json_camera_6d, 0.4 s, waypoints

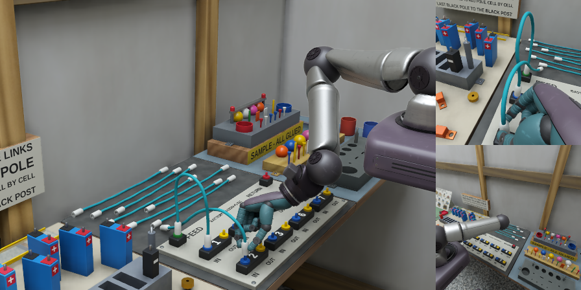R 61 215 1257, -32 94 -12, -83 -21 51, 4, tips 15 33 124, 16 59 125, 7 45 64, -10 42 58, -21 41 53. Base. Camera 714, 3 -94 -35
{"arm": {"position": [0.061, 0.215, 1.257], "rotation": [-0.457, -0.260, -0.851, -0.832, -0.214, 0.512], "gripper": 0.004, "thumb": [0.015, 0.033, 0.124], "index": [0.016, 0.059, 0.125], "middle": [0.007, 0.045, 0.064], "ring": [-0.010, 0.042, 0.058], "little": [-0.021, 0.041, 0.053]}, "base": [0.000, 0.000, 0.000]}

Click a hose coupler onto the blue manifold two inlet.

{"arm": {"position": [0.060, 0.224, 1.261], "rotation": [-0.498, -0.099, -0.861, -0.830, -0.234, 0.507], "gripper": 0.000, "thumb": [0.017, 0.040, 0.123], "index": [0.017, 0.054, 0.124], "middle": [0.007, 0.045, 0.065], "ring": [-0.010, 0.042, 0.058], "little": [-0.021, 0.041, 0.053]}, "base": [0.001, 0.000, 0.000]}
